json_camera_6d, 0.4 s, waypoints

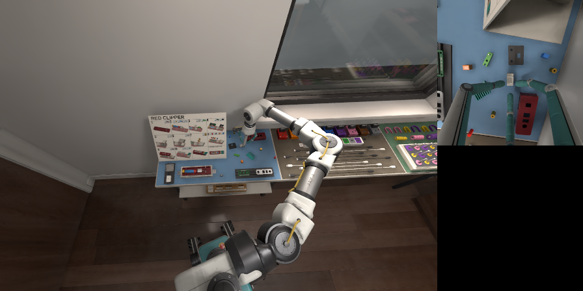R 166 -16 1127, 0 50 87, 31 -82 48, 28, tips 0 -20 199, 18 11 199, -18 11 200. Base. Head -22 60. Camera 1010, 0 -49 -87
{"arm": {"position": [0.166, -0.016, 1.127], "rotation": [-0.952, -0.265, 0.152, 0.306, -0.825, 0.476], "gripper": 0.028, "thumb": [0.000, -0.020, 0.199], "index": [0.018, 0.011, 0.199], "middle": [-0.018, 0.011, 0.200]}, "base": [0.000, 0.000, 0.000], "head": [-0.392, 1.049]}

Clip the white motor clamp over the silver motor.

{"arm": {"position": [0.167, -0.006, 1.144], "rotation": [-0.949, -0.269, 0.161, 0.314, -0.827, 0.466], "gripper": 0.028, "thumb": [0.000, -0.021, 0.199], "index": [0.018, 0.011, 0.199], "middle": [-0.017, 0.011, 0.200]}, "base": [0.000, 0.000, 0.000], "head": [-0.392, 1.049]}
